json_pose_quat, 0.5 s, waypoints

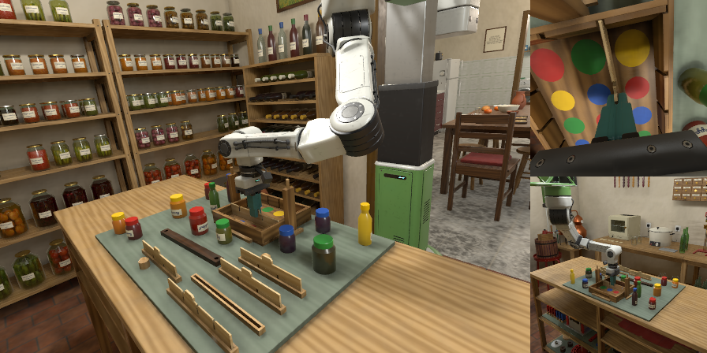R 609 -156 60, 0 0 -100, 100 -1 0, 3. Base. Camera 1138 503 430, -63 -72 -29, -73 68 -9
{"arm": {"position": [0.609, -0.156, 0.060], "rotation": [0.002, 0.709, 0.705, 0.000], "gripper": 0.003}, "base": [0.000, 0.000, 0.000]}

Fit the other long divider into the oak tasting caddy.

{"arm": {"position": [0.609, -0.156, 0.059], "rotation": [0.002, 0.710, 0.704, 0.000], "gripper": 0.015}}
